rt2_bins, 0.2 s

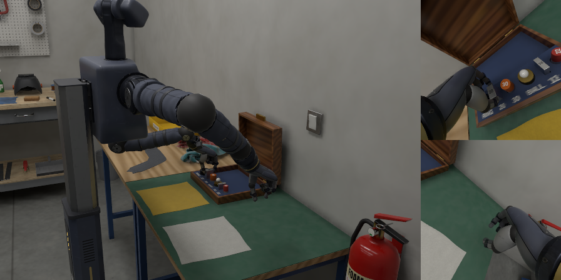R 411 -400 1007, 0 0 -100, 100 0 0, 17, tips 15 24 124, 15 69 125, 7 43 74, -10 40 66, -21 39 59. L 496 125 893, 3 2 -100, -100 6 -3, 17, tips 15 -26 124, 16 -70 125, 6 -45 62, -10 -43 56, -22 -42 51. Camera -332 -1385 1607, 46 83 -31, 88 -48 1

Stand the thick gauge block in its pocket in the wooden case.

0 128 128 128 128 128 128 211 128 128 128 128 128 128 128 128 128 128 128 128 128 128 128 129 129 123 123 133 128 250 128 128 128 128 128 128 128 128 128 128 128 128 128 128 128
